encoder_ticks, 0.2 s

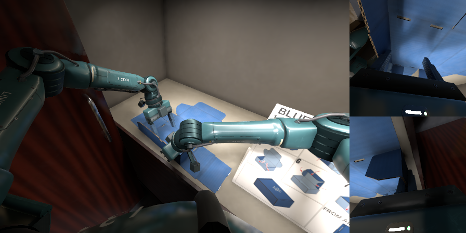R joints 79 12 -101 102 -120 61 42, 405 94 38, 24 34 -91, -84 55 -1, 3. L joints 98 29 -125 73 -44 63 -98, 502 139 54, -24 -36 -90, 84 -55 0, 84. Torso joints 472. Base. Head 12 42. Camera 111 17 506, 72 15 -67, 20 -98 0
2951,2180,896,3212,678,2737,2526,3,3165,2375,621,2883,1547,2770,930,84,472,0,0,2048,2179,2530

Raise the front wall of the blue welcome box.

2940,2181,890,3207,672,2729,2530,0,3187,2385,631,2894,1501,2782,994,47,471,0,0,2048,2179,2530
